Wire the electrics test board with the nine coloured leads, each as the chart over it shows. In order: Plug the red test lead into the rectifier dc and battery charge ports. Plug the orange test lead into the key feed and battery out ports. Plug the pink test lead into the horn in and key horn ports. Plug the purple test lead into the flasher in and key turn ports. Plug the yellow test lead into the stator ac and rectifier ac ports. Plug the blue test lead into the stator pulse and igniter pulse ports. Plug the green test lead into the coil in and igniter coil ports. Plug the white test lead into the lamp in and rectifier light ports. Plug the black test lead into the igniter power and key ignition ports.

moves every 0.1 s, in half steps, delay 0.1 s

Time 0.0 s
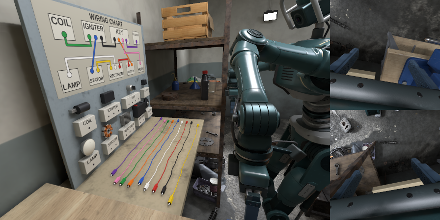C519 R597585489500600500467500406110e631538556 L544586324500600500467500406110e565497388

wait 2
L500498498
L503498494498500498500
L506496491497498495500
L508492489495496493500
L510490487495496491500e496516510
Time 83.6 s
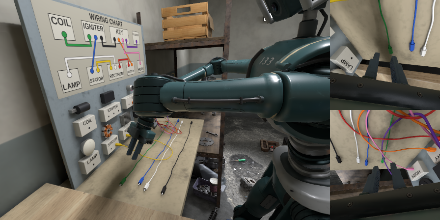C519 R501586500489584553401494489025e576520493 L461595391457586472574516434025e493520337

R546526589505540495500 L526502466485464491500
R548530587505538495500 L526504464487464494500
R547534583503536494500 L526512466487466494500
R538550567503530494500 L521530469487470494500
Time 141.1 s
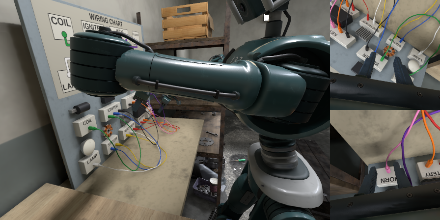C519 R490591529446581522469505405040e588516508 L469546411452575546478540411040e478499313

R601462464500492500500 L532480467
R599458464 L527484474
R595458465500500498500 L520488479
R575452478500510498500 L514492486
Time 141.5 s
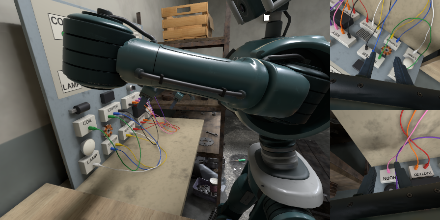C519 R508584522445581520472505404040e608519505 L475543405452575546478540411040e479497309

R548452492500518498500 L510496491
R522464504500518500500
R505480509498514500500
R499492506
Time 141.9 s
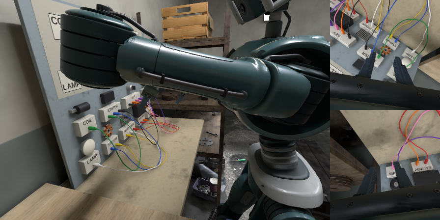C519 R517576520448581526462505408040e621522500 L476542404452575545478540411040e479496308

R500496502 L500500500
hold
R500500500
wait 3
R498502498
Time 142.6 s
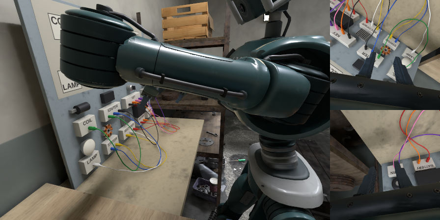C519 R517575521449582526460505408040e620522501 L476542404452575545478540411040e479496308

hold
hold
hold
hold
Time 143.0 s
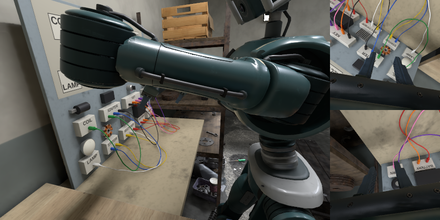C519 R517575520449582526460505408040e620522501 L476542404452575545478540411040e479496308

hold
hold
hold
hold
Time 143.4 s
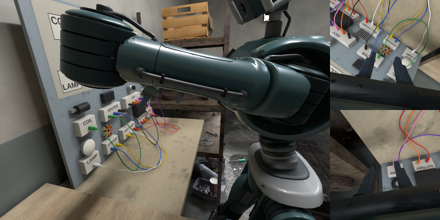C519 R517575520449582526460505408040e620522501 L476542404452575545478540411040e479496308

hold
hold
hold
hold
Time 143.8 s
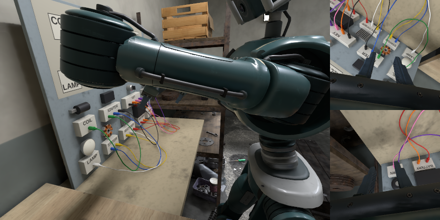C519 R517575520449582526460505408040e620522501 L476542404452575545478540411040e479496308

done
